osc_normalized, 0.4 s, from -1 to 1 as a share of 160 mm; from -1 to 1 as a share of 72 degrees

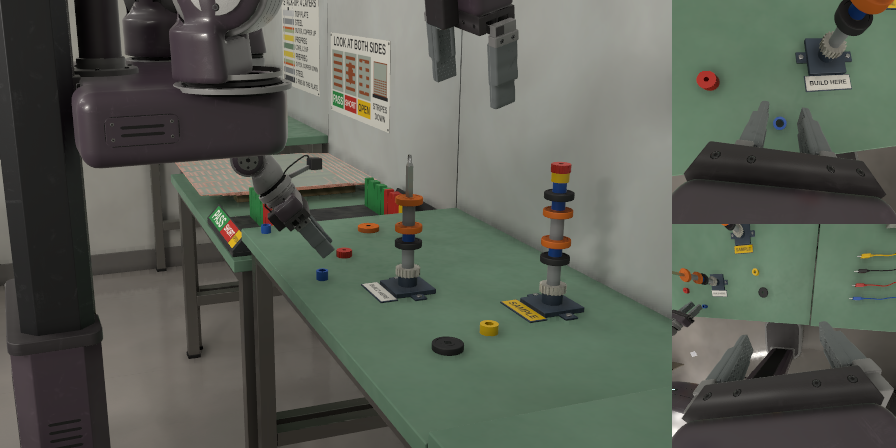R 323 -256 438, 23 23 -95, 17 -97 -19, 94. L 359 334 69, 60 -17 -78, -28 -96 -1, 42. Base. Camera -171 -1098 543, 35 90 -27, 93 -36 -1

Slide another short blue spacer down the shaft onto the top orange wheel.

[0.000, 0.001, 0.000, 0.000, 0.000, 0.000, -1.00, -0.008, 0.008, -0.251, 0.000, 0.000, 0.000, 0.11, 0.000, 0.000, 0.000]
